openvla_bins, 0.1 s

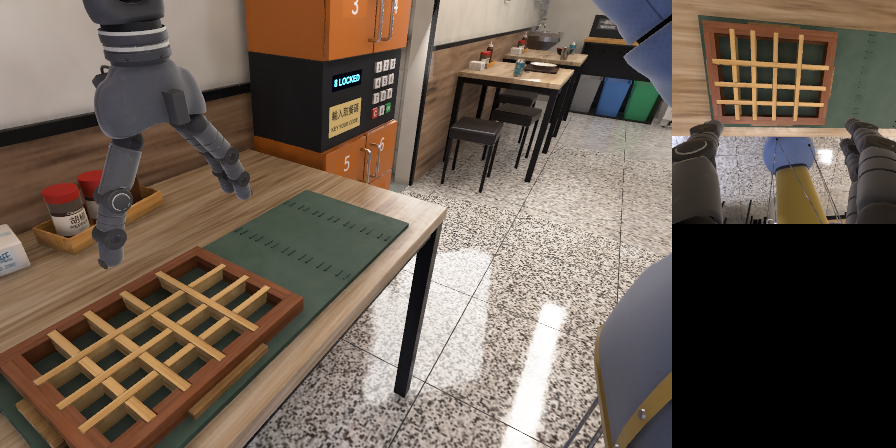R -191 -15 485, 0 83 56, 57 -46 68, 152, tips 0 -92 177, 15 91 178, -15 90 178. Base. Camera 489, 4 -86 -50

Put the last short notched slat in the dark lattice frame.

done
